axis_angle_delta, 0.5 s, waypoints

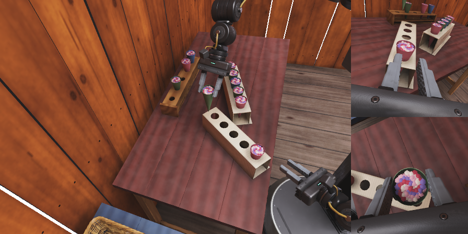R 496 -335 270, 42 42 -80, 71 -70 1, 50. L 332 -16 170, 33 -92 -21, -94 -33 -2, 24. Base. Camera 684 295 899, -5 -66 -75, -97 22 -12

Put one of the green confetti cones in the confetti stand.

right position: -9.4 15.2 -1.8; rotation: 0.02 0.01 1.00 30.3; gripper: 4.8
left position: 0.0 0.0 0.0; rotation: 0.21 -0.98 -0.03 0.1
base: 0.0 0.0 0.0
